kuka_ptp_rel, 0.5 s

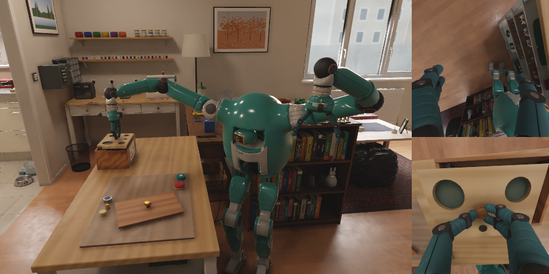R joints 50 118 -46 67 -59 84 -57, 359 -694 165, 1 0 -100, -87 -49 -1, 10, tips 0 -13 145, 12 15 146, -12 13 146. L joints 131 90 -71 99 -63 115 -45, 425 324 335, 0 0 -100, 0 -100 0, 126, tips 0 75 145, 12 -74 147, -12 -74 147. Torso joints 415. Base. Camera 1418 350 662, -85 -40 -34, -42 91 -1

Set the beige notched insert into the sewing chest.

R: PTP_REL {A1 -0.25, A2 -1.11, A3 -1.11, A4 -4.66, A5 1.57, A6 1.99, A7 -4.17}
R: GRIP(0.0)
